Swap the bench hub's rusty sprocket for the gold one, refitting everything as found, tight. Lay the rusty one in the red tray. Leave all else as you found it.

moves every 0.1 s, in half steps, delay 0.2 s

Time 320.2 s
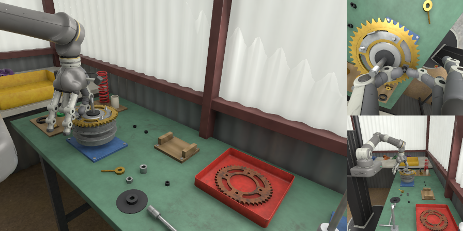C526 R421592428500600500474500403006t500483658i530600673m500512660r470600674e325507410

R501500498500478500500t500496500m500504500r500502499
R501500498500444500500t500497500
R502500501500408500500t500499500i500504498m500503500r500505498
R502500501500394500500i500511493r500512493e525430476
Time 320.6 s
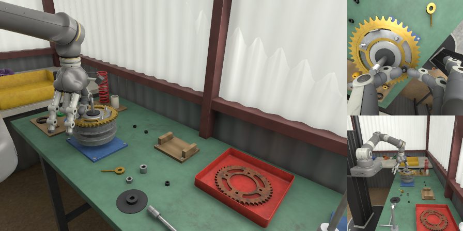C526 R421592427500600500482500402010t500481658i530602672m500514660r470601673e326505410

R502500501500392500500i500514491r500516489
R500500500500392500500t500501500i500513491r500515489
R502498501500392500500i500509494
R501498503500392500500i500507494r500506495
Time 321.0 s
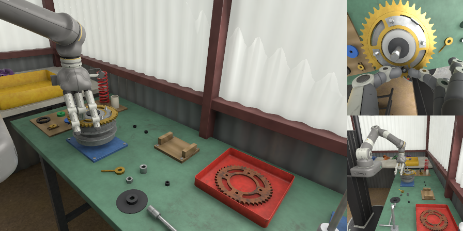C526 R421592428499600500564500423014t500480658i530614665m500517660r470615665e332490405

R499500502501392498500i500505496r500503497
R500500500501394498500r500502498e549438464
R500498500500402500500i500502498r500502499
R499498502500440500500i500501499
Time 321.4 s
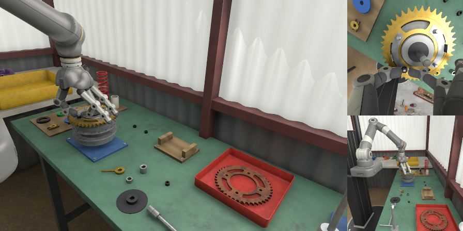C526 R421592428500600500599500486013t500481658i530622659m500517660r470623659e343472397

R500500500500480500500
hold
hold
Rt500504500m500496500
